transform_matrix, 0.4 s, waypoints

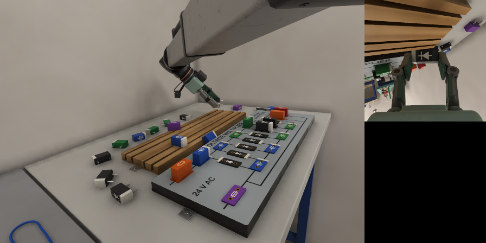R 698 -702 86, -44 -52 -73, 45 -83 32, 45. Base. Camera 279 -12 256, 63 -72 -30, -77 -63 -9
matrix: 0.775 0.448 -0.445 0.698 0.184 -0.834 -0.520 -0.702 -0.604 0.321 -0.729 0.086; gripper: 0.045
base: 0.000 0.000 0.000

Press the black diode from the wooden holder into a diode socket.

matrix: 0.945 -0.184 -0.269 0.620 -0.316 -0.721 -0.616 -0.655 -0.081 0.668 -0.740 0.105; gripper: 0.030
